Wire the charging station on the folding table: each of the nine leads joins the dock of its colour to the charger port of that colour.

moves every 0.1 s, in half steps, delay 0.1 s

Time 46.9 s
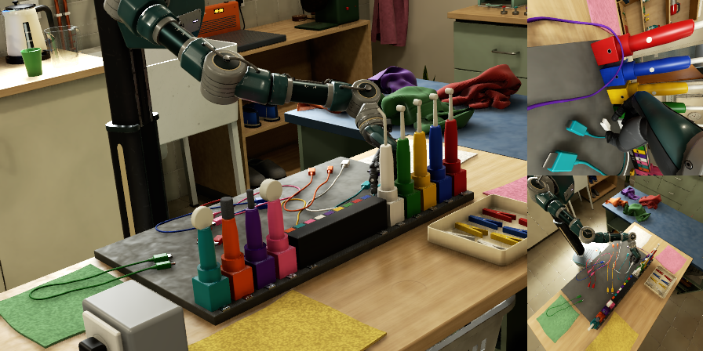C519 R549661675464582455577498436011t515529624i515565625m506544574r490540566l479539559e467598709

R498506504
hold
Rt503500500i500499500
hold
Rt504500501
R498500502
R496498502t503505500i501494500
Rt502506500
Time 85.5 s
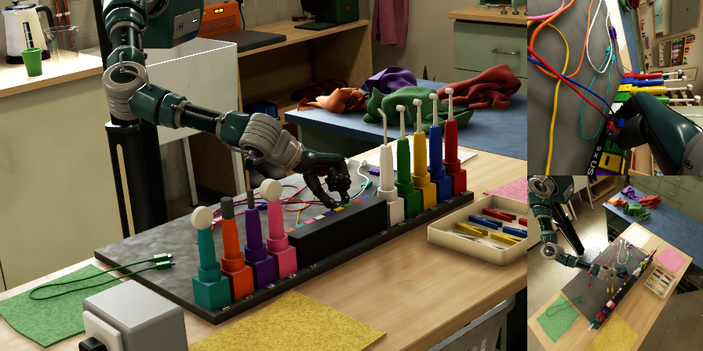C519 R524655646542581460573495568004t516533624i516559626m506545562r490543556l478542551e418595683

R500500496t501527489i505474488
R500498496t502530488i504471486
R502498498t504527490i502474488
R506496494t505530488i504472486
R508498490t506531486i506471485
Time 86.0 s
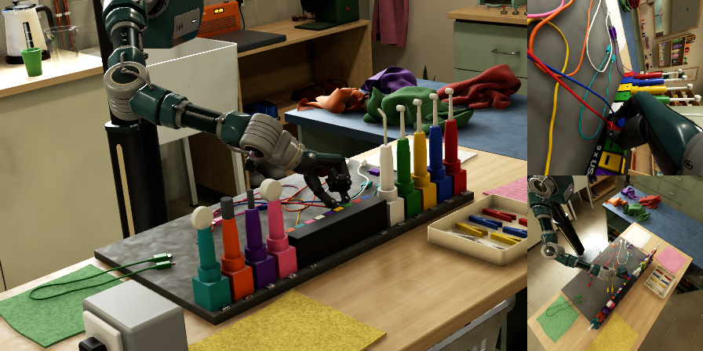C519 R524656646542582460573495568004t514533624i516558625m506545562r490543556l478542551e419595683

R509498488
R509498488
hold
hold
hold
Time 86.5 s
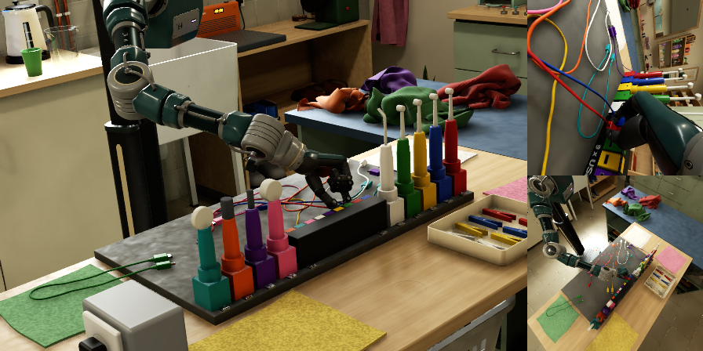C519 R525655645542582461573495568004t515532624i516558625m506545562r490543556l478542551e421595684

R510498490t504536483i506467482m500500501
R512498491t504537482
R513498489t504538482i506466481
R510500490i506466481
hold
hold
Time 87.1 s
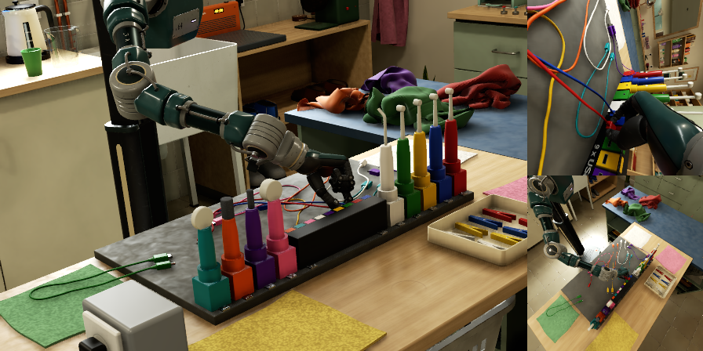C519 R526655644542582461573495568004t516533624i517558625m506545563r490543556l478542551e422595684

R504500496
R500500500t503529488i504473487
R498500500t501510497i501490497
R498498498t500499500i500501500
Rt500499500
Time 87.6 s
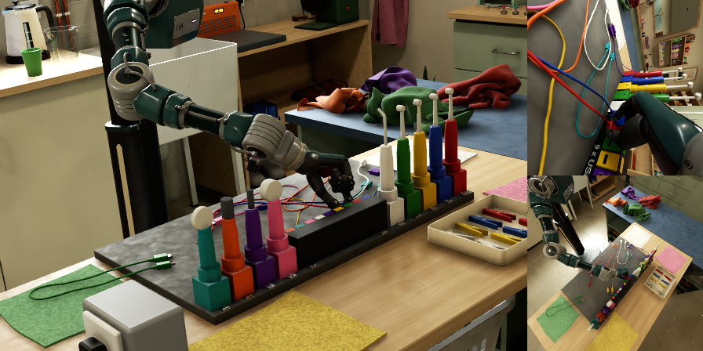C519 R526655645542581460573495568005t515532624i517559625m506545563r490543556l478542551e421595684

Rt500498500i500502500
Rt500498500i500502500
Rt500497500i499503500
Ri499504500
R496488504
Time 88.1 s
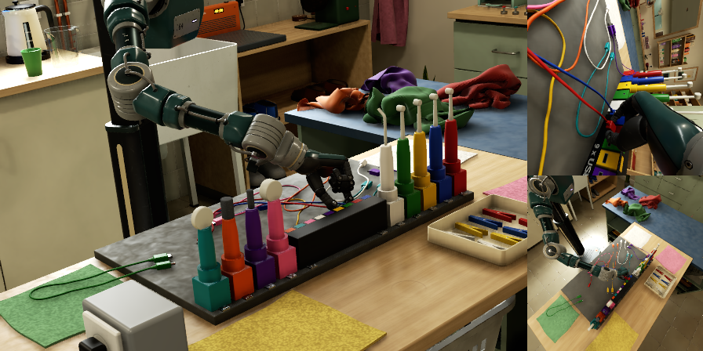C519 R526655644542581460573495568009t515528625i517561625m506545563r490543556l478542551e421595684

R489470512
R483456521i500502500e467472483
R481456525m500500502r500499502l500499501e465470482
R485466519t500501500i499500500m500499506r500496503l501497503
Rm500499505r500499505l500499504
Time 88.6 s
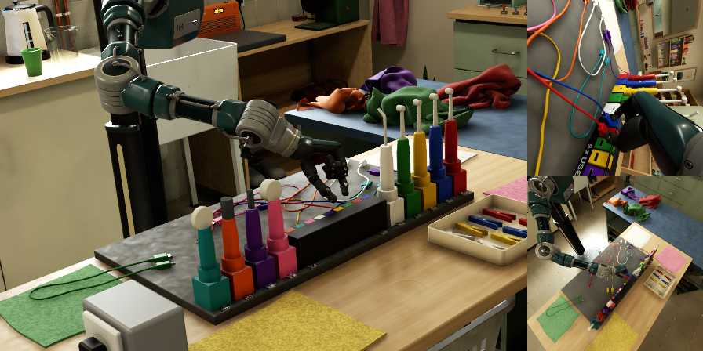C519 R523648647542581460573496568012t515528625i516564625m506545564r490542557l478541551e414590681

R498494504m500497505r500499503l500499503
Rm500499504r500501505l500501504
Rm500499504l501499504
R498498504r500501503l501499504
Rm500500502r500500502 B498496500
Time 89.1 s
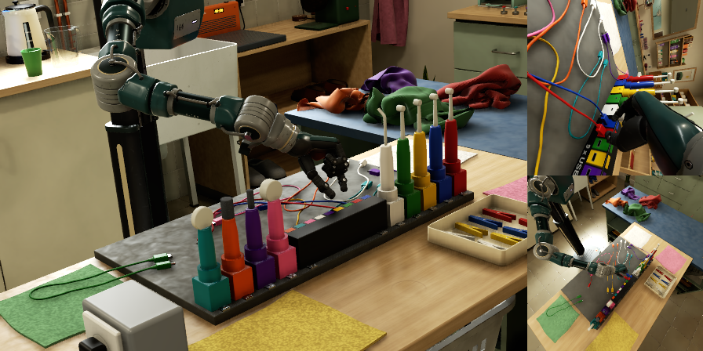C519 R522647648542581460573495568010t515529625i515564625m506542572r490541564l479540558e413589680

Rm500501502 B495489500
B491480501
Rr500499501 B487472501
B483465501
B481460500
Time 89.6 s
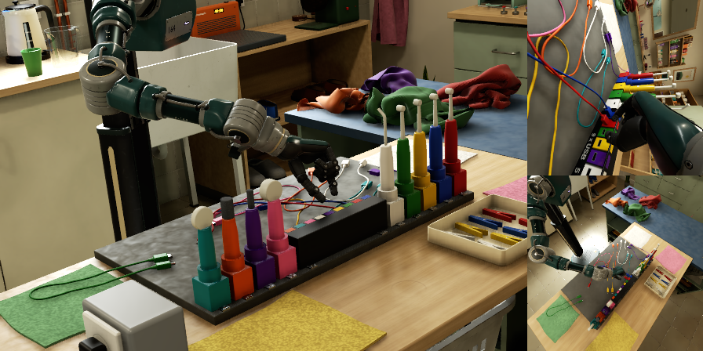C519 R516647642542581460573496568010t515529625i515564625m506543574r490541566l479539559e407589675

B479456501
B478453501
B477451501
B477451501
B477453501
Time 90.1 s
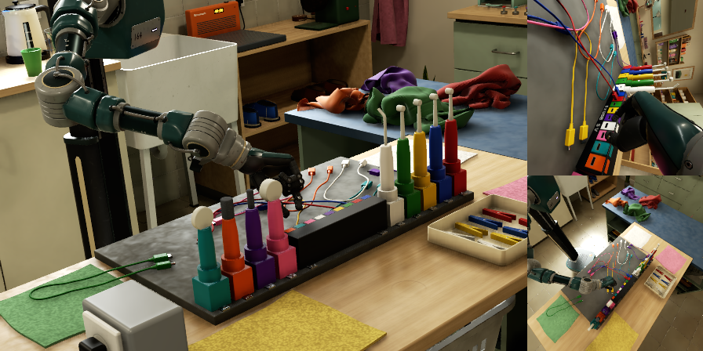C519 R496647626542581460573495568010t515529625i515564625m506543574r490540566l479539559e389589660

B479456501
B481460501
B484465501
B486472501
B490479501
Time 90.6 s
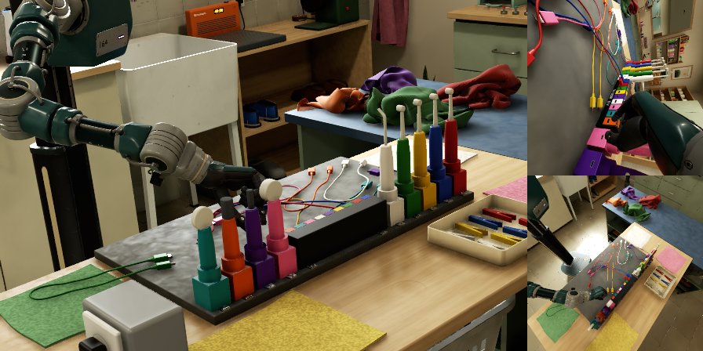C519 R480647612543581460573495568010t515529625i515564625m506543574r490540566l479539559e371589644

B494487500
hold
hold
hold
hold
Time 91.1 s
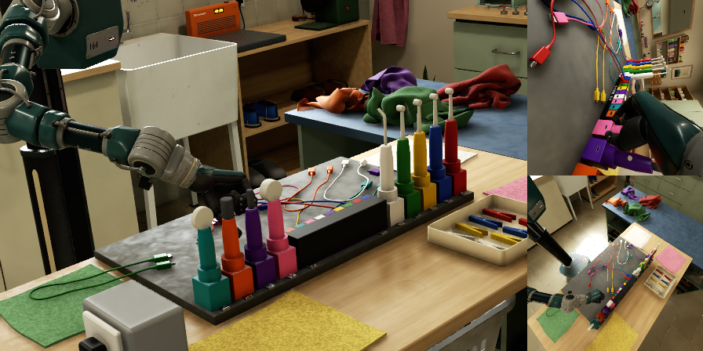C519 R476647609542581460573495569010t515529625i515564625m506543574r490540566l479539559e366589640

hold
hold
hold
hold
hold
R479498515500492500500t500498500i500503500
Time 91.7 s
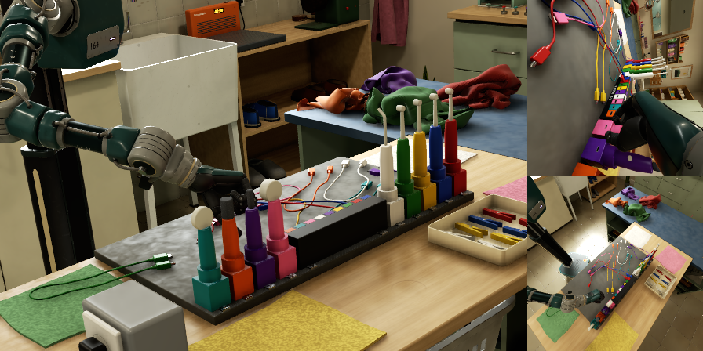C519 R476647609542581460573495568010t515529625i515564625m506543574r490540566l479539559e366589640

R455500526500482500500
R428500537498472502500
R416500544498468502500
R408502552498462502500
R406502554500460502500
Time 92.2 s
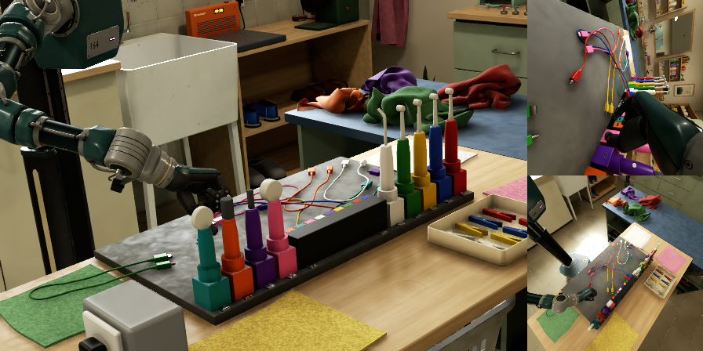C519 R462647616549581468558497581013t515527625i515567625m506543574r490540566l479539559e355587639

R408502548500458500500e444466500
R416502540500460500500
R427504525500460502500
R439504511500458502500
R452504496498458502500
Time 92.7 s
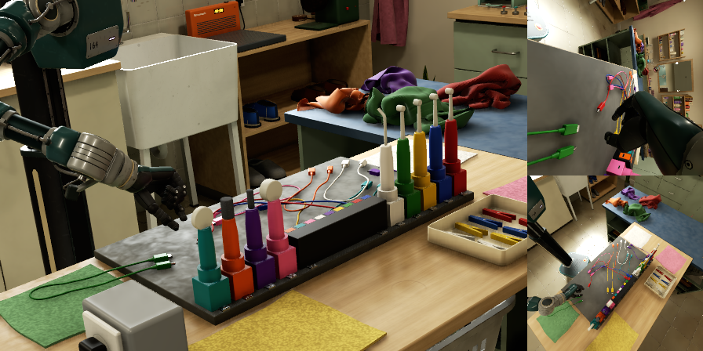C519 R442648626556582486527498596013t515527625i515567625m506543574r490540566l479539559e342579639

R461504486498460502500
R469502479498460502500
R473504477498460502500
R477508475498462502500
R479514479498466502500
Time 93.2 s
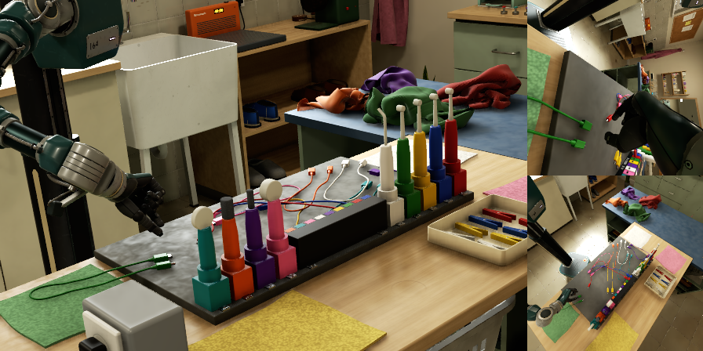C519 R433649622557582505492500600013t515527625i515567625m506543574r490540566l479539559e346582639

R487522485500476502500
R490528494500486502500
R496522500
R498508502498498500500
hold
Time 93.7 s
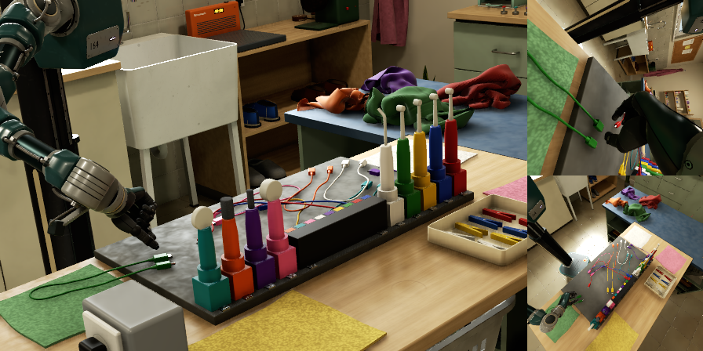C519 R430654620556582513477500597013t515527625i515567625m506543574r490540566l479539559e354588640

hold
R502512504502498500500
R502528506504496500500
R504540506506496502500
R502538504
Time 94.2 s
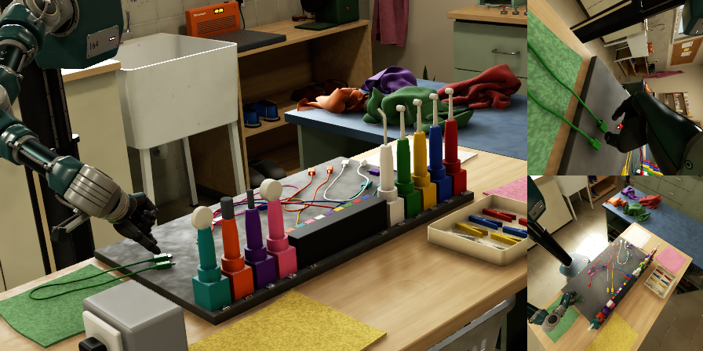C519 R431658620555582516475498597013t515527625i515567625m506543574r490540566l479539559e357590641

R500532504
R498522504
hold
R500508504
hold
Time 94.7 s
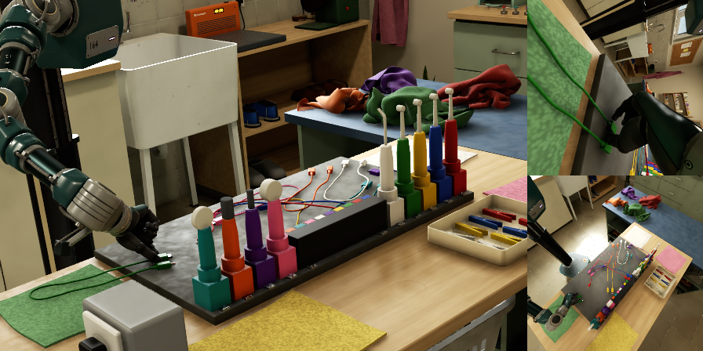C519 R431663620555582516475497597013t513527624i515567625m506543574r490540566l479539559e361594642

hold
R498502502t504499500
R496496498t503503500i500498500
Rt502505500i500496500
hold
Rt501504500i500496500
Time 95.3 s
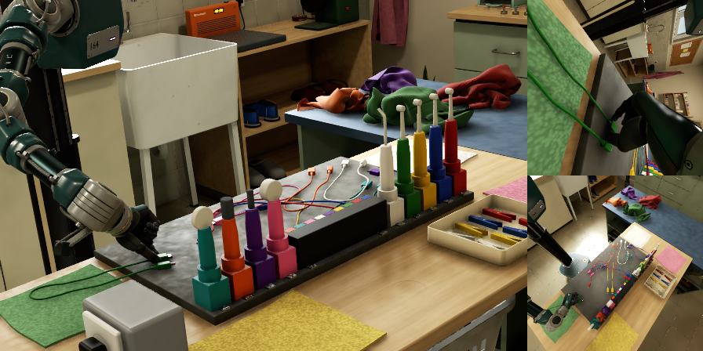C519 R431663619555582517475497597009t514530624i515565625m506543574r490540566l479539559e361594642

R498496504t501504500i500496500
Rt501504500i500496500
Rt501500500i500499500
Rt502510496i502489496m500500499r500500499l500500499
Rt503521492i504479491m500500497r500500497l500500497
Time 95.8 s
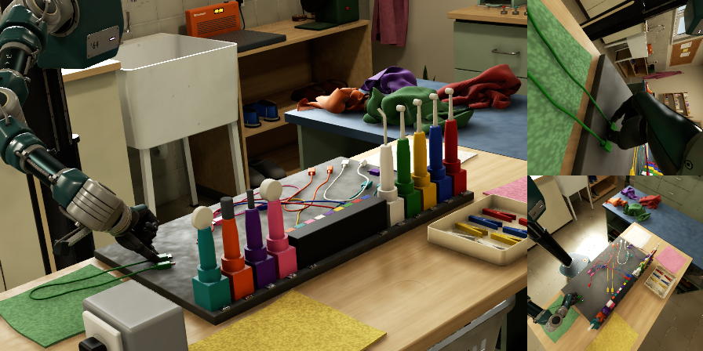C519 R430663619555582517475497597005t515532625i515562626m506543574r490540566l479539559e361593642

Rt503528488i505473488l501500497
Rm500500497r500500497
Rm500500497r500500497l501501497
Rm500500497
Ri505474488m500500497r500500497
Rm500500497r500500497l500500498
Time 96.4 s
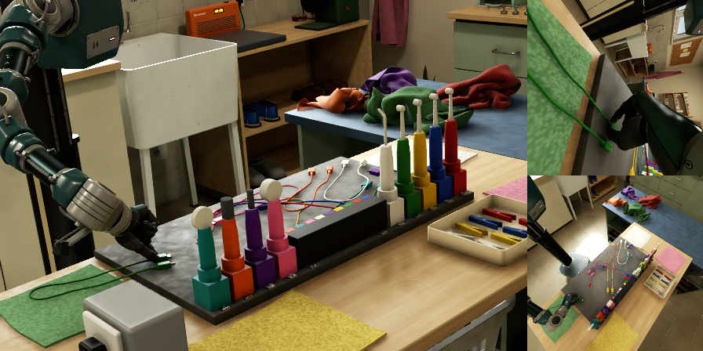C519 R430663619555582517475497597002t515534624i516560625m507543568r490540561l479540554e361593642

hold
Rm500500497r500501498l500501498
hold
hold
R500498504m500501498r499501499l500501499
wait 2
R498474504r500501499e494484492
R504450506
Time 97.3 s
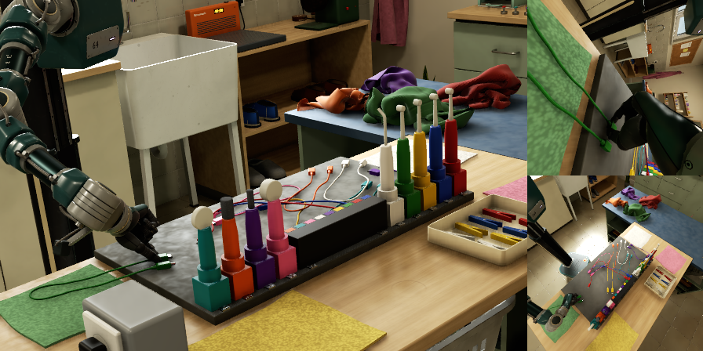C519 R431663619555582517475497597003t515534624i516560625m507545563r490542557l478542551e361593642

R527432515500510498500
R559438529500522498500
R584456538500534500500
R602476543500538500500
R608488547502542498500
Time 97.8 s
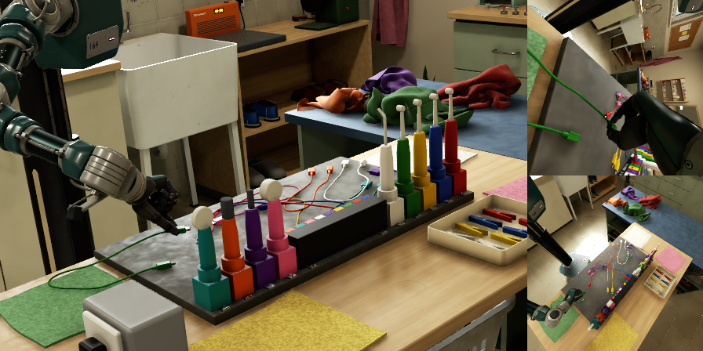C519 R443650624556582507491497600003t515534624i516560625m507545563r490542556l478542551e357588640

R610490547500542498500e528516505
R608492547500542498500e534514505
R610492545500542498500e542516508
R610496545500542498500e550520510
R612498545500542498500
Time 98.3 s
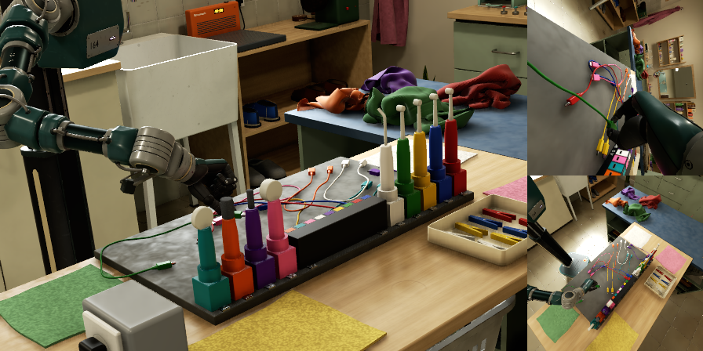C519 R471648634556582488527496596003t515534624i516560625m507545563r490542556l478542551e364592641

R612500547500542498500
R612500547498542498500
R612502545498542498500
R610502543498542498500
R604510537500538498500
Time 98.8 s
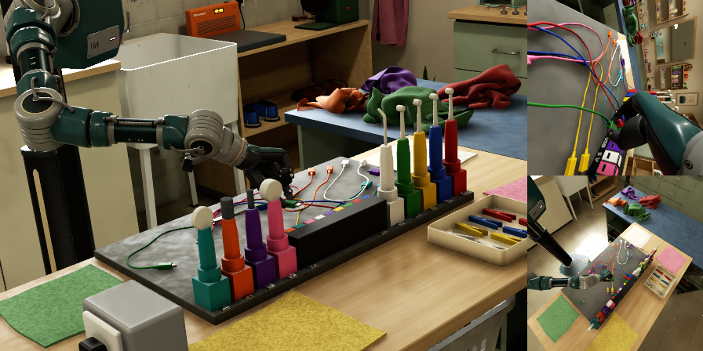C519 R499649643548582469559496581003t514534624i516560625m507545563r490542556l478542551e381596645

R593516528498532498500
R566528511498520500500
R536532498498510500500
R512524493
hold
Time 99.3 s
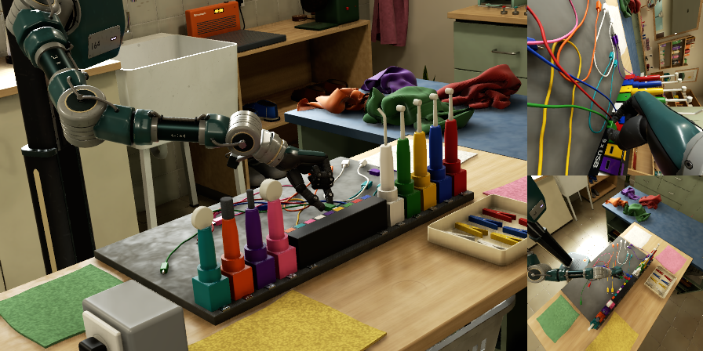C519 R516654646542582460573496568003t514534624i516560625m507545563r490542556l478542551e399599654

hold
hold
hold
R506502494500502498500
R513504485502504496500t503528488i505473487
R513502489
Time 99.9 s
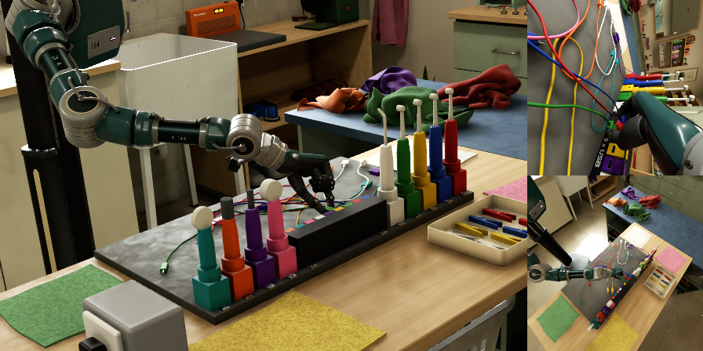C519 R516655645542581460573496568003t514534624i516560625m507545563r490542556l478542551e400600655

hold
hold
R496498502t506527488
hold
hold
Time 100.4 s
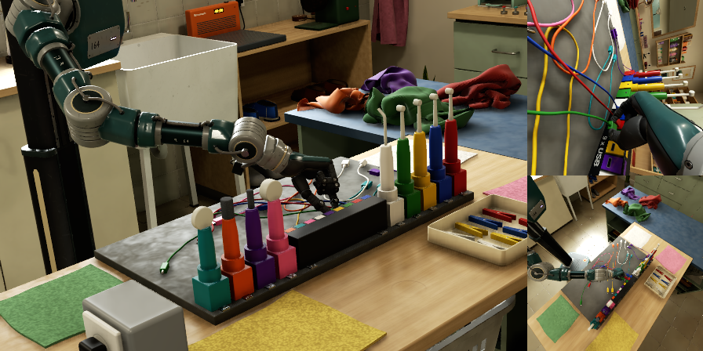C519 R518656643543581460574494567002t511535623i517560625m507545563r490542556l478542551e402600656

R491498512t508527488
R485498519e484498489
R485498519e486498491
Re494498498
hold
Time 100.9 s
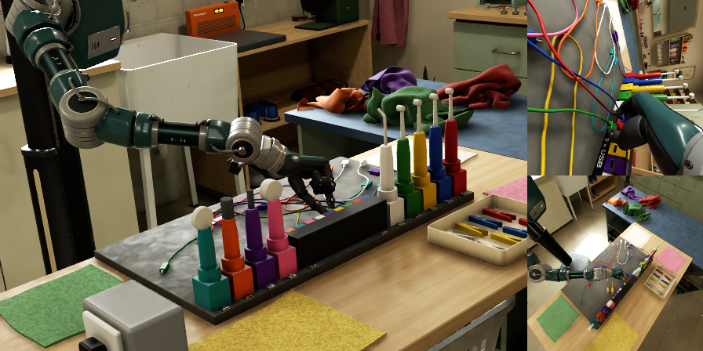C519 R516656645542581460574494567002t513535623i517560625m507545563r490542556l478542551e400600654

hold
Rt508527488
R500496500502502498500
R504496494504506494500
R506498490506508492500
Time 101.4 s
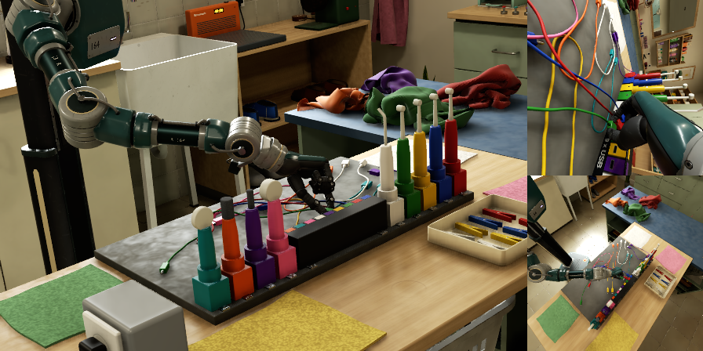C519 R516656645543581460574494567003t514535623i517560625m507545563r490542556l478542551e400600655

R508498490506508492500
R504498494504506494500
R502498500
hold
hold
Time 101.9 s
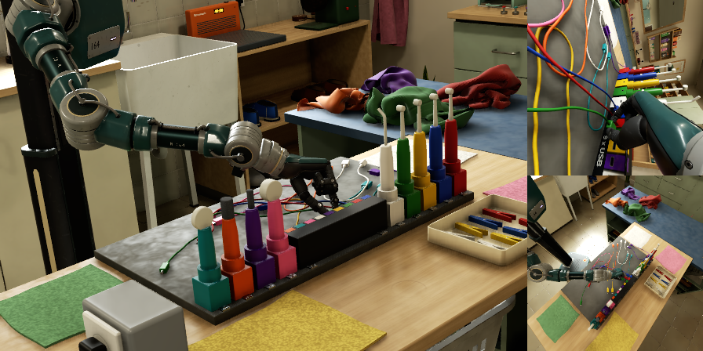C519 R518656643545581462577487562003t516535624i517560625m507545563r490542556l478542551e400601656

hold
R500498500
R502498498
R502496496
R502496498
R500496498
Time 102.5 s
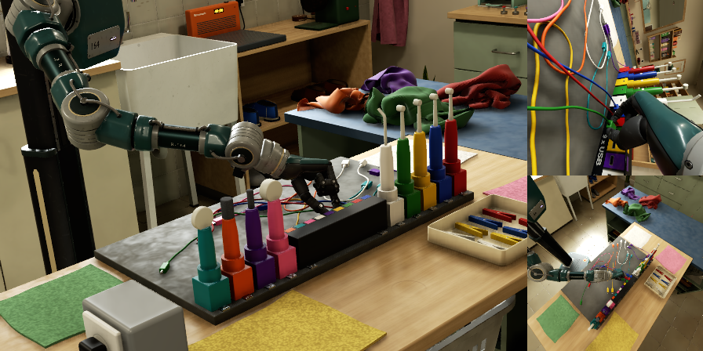C519 R519656642545581461577487562003t516535624i517560625m507545563r490542556l478542551e401601656

R498496498
R502496500
R504498506
R502498506
R498500500
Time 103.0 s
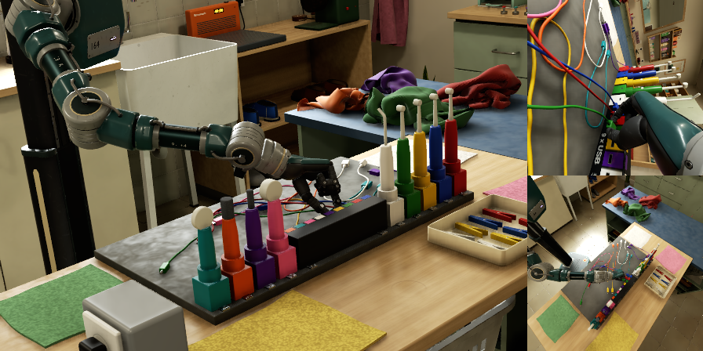C519 R519656641545581461577487562003t516535624i517560625m507545563r490542556l478542551e402601656

R498498496
R500498498
R504498494
R504498492
R504498490
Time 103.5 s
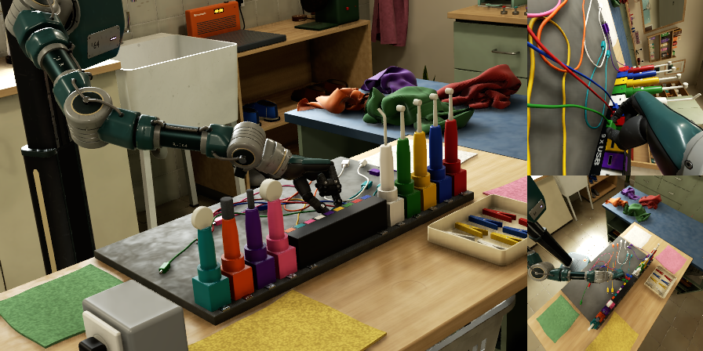C519 R520656641545581462577487562003t517535624i517560625m507545563r490542556l478542551e402601657

R505498488
R505500488
hold
hold
Rt502527488
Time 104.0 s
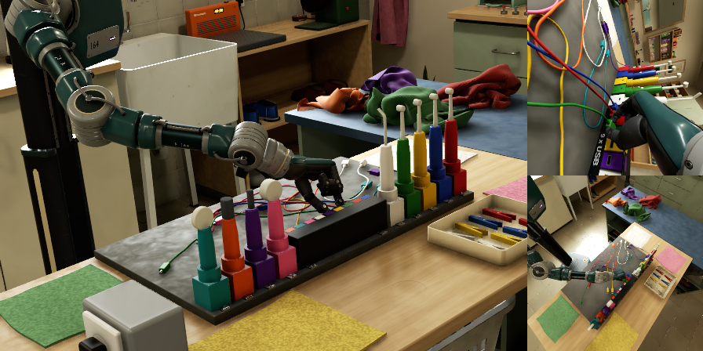C519 R520656641545581462577487563003t518535623i517560625m507545563r490542556l478542551e404601658

Rt501529487i504471485
Rt502532485i505468483
R505500486t502533484i505467482
R507500484
R507500482
Rt502533483
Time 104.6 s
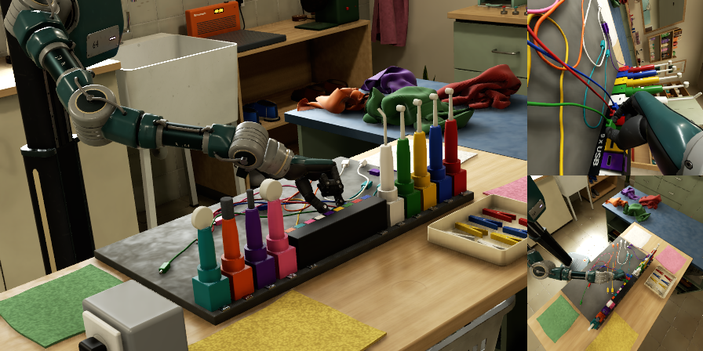C519 R521656641545581462577487563002t518535623i517560625m507545563r490542556l478542551e405601658

hold
R507500484
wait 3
R507502484t501534483i506466481
hold
hold
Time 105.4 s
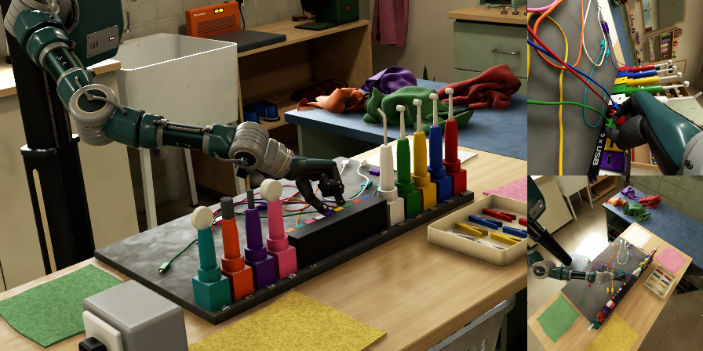C519 R521656640545581463577487563002t519535623i517560625m507545563r490542556l478542551e405601659

R507502486
hold
hold
R505500484
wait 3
R500500492t500531485i505469484
R492500500t500528487i505471486
R486500507t499527488i504473487
R481498513t500525489i504474488
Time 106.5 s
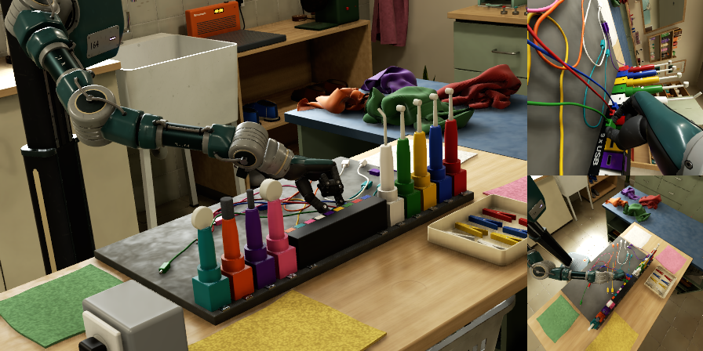C519 R520656641545581462577487563002t518535623i516561625m507545563r490542556l478542551e404601658

R485496515t503524490
R491496512i504475489
Rt503523490
Ri504476490
Rt502523491
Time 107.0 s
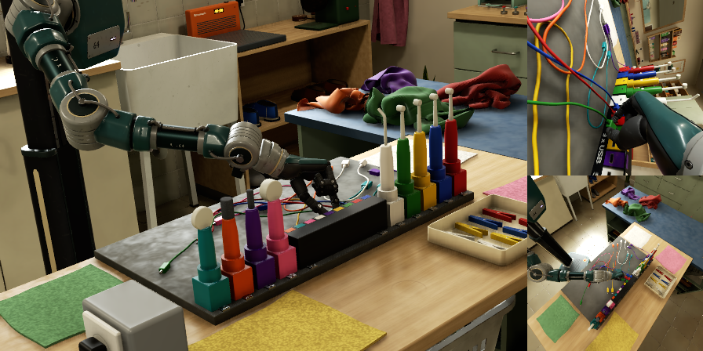C519 R518656642545581461577487562003t517535623i515561625m507545563r490542556l478542551e400601656

hold
Rt503525489i505474488
R498498502502496502500t503527488i505473487
R498498502504490502500i505472487
R500496500504486502500
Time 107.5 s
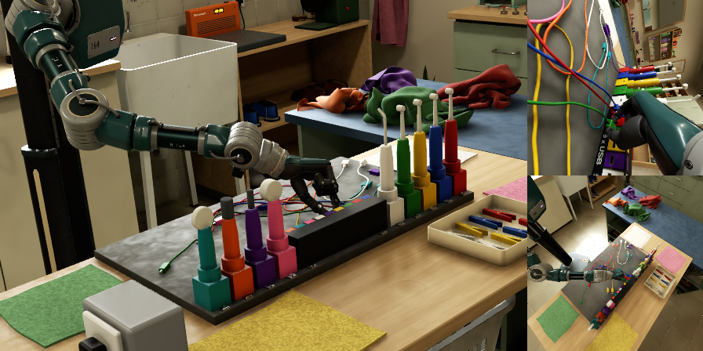C519 R518656642545581462577487563003t518535623i516561625m507545563r490542556l478542551e400601656

R502496502504486500500
R502494500504488500500
R500496502504490500500
hold
hold
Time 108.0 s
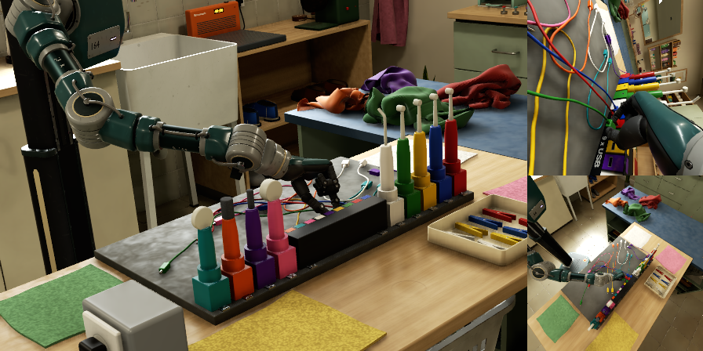C519 R519656642548583470570485570003t518535623i517560625m507545563r490542556l478542551e403601658

hold
R500498500
R502498496
R504498494t503528488
R504498496
R500498496
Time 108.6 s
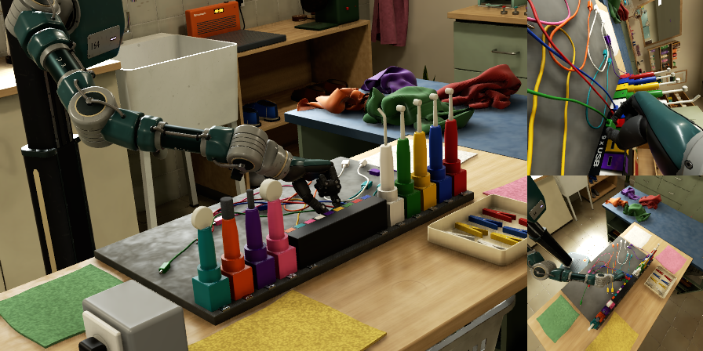C519 R519656641548583471569485571003t518535623i517561625m507545563r490542556l478542551e405601659

R496496496
R500498500
R506498506
R504500504
R498500498
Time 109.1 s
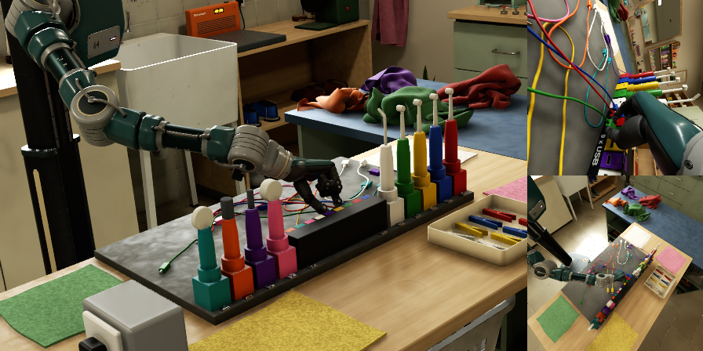C519 R520655641548583471569485571002t519535623i517561625m507545563r490542556l478542551e406601659

R498500496
R502500494
R504498494
R504498490
R507498488
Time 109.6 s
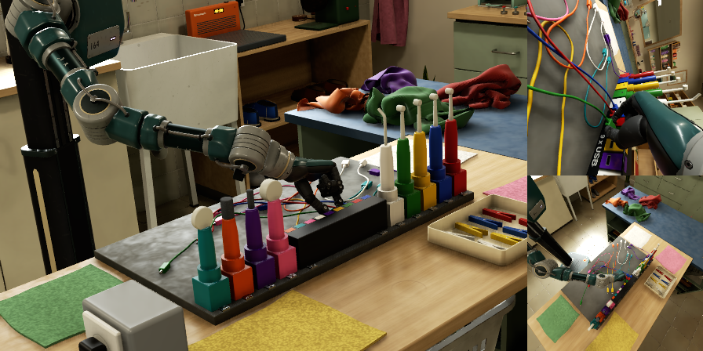C519 R520655640548583471569485571002t521536623i517561625m507545563r490542556l478542551e407600660

R509500486
R507500486498502500500
Rt498526488
R502500494
hold
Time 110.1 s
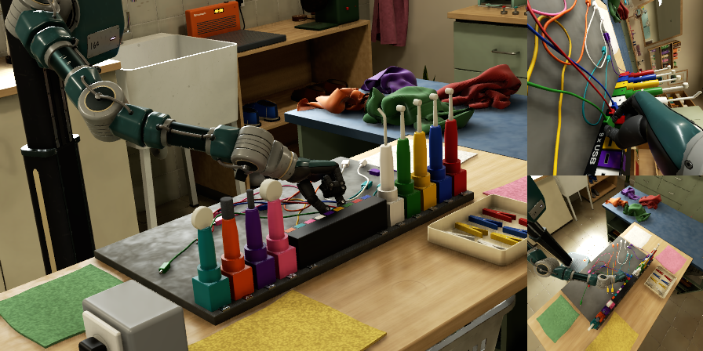C519 R522656639547583471569485571002t522536623i517561625m507545563r490542556l478542551e409600661

hold
hold
R500498492t498529485i506467482
R503498488t498531484i506466481
R505498486
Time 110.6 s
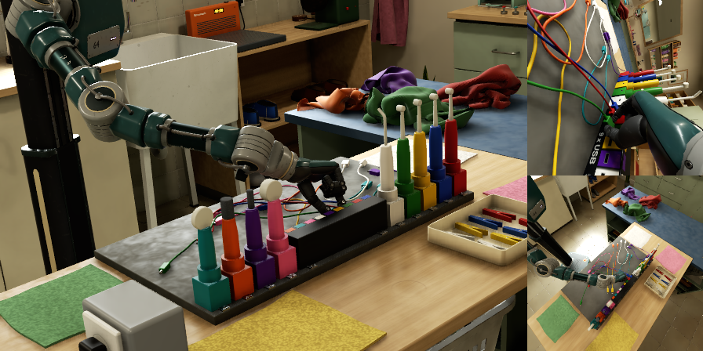C519 R522656639547583471569485571001t522537623i516561625m507545563r490542556l478542551e410600661

R507498484t497530485i507466482
R507498484
Rt498531484
hold
hold
